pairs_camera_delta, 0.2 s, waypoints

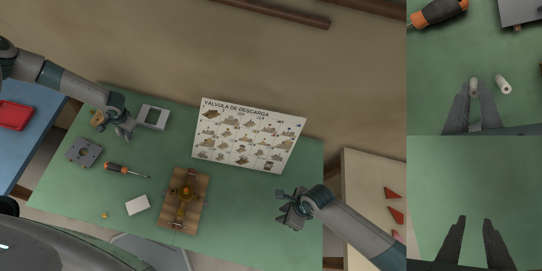R 287 292 885, -9 45 89, 48 -76 43, 31. L -340 2 1072, -11 44 89, -88 -47 13, 15. Base. Camera 1037, 10 -44 -89

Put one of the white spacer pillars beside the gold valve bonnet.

R: position x=+0 y=+0 z=+0 rotation rx=+0.3 ry=-0.4 rz=+0.2 grip=-1 | L: position x=+24 y=-14 z=-47 rotation rx=-0.1 ry=+0.5 rz=-0.1 grip=-13 | base forward=+0 left=+0 turn_left=+0.0
